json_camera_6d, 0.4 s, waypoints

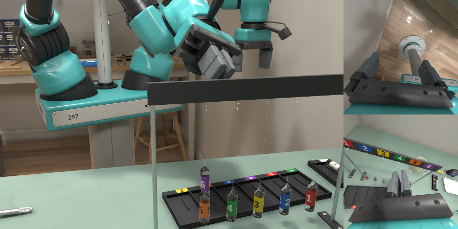R 72 -63 476, 19 68 -71, -84 -26 -47, 6. L 228 -141 911, 1 95 31, -88 15 -45, 94. Camera 329, -1 -95 -31
{"right": {"position": [0.072, -0.063, 0.476], "rotation": [0.502, -0.688, -0.524, -0.844, -0.259, -0.469], "gripper": 0.006}, "left": {"position": [0.228, -0.141, 0.911], "rotation": [0.475, 0.266, -0.839, -0.880, 0.151, -0.450], "gripper": 0.094}}

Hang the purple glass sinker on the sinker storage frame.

{"right": {"position": [0.010, -0.055, 0.441], "rotation": [0.108, -0.856, -0.506, -0.977, 0.001, -0.212], "gripper": 0.007}, "left": {"position": [0.228, -0.141, 0.911], "rotation": [0.475, 0.267, -0.839, -0.880, 0.152, -0.450], "gripper": 0.094}}
